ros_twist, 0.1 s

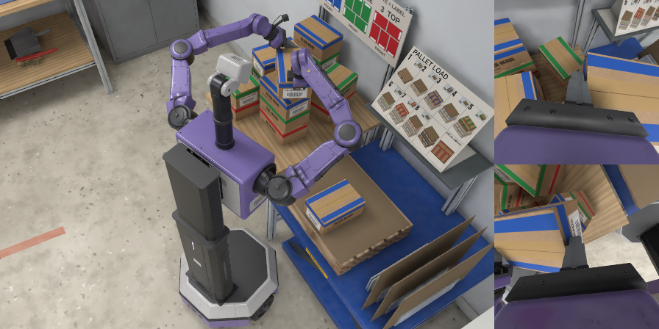R 490 24 413, 24 22 -94, -68 -65 -33, 0. L 670 176 412, 51 -61 -61, -75 -66 3, 0. Base. Camera -630 -754 1705, 43 41 -80, 67 -74 -2

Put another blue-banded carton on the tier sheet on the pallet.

right_twist: {linear: {x: 0.000, y: 0.000, z: 0.000}, angular: {x: 0.00, y: 0.00, z: 0.00}}
right_gripper: {position: 0.000}
left_twist: {linear: {x: 0.000, y: 0.000, z: 0.000}, angular: {x: 0.00, y: 0.00, z: 0.00}}
left_gripper: {position: 0.000}
cmd_vel: {linear: {x: -0.004, y: 0.000}, angular: {z: -0.06}}
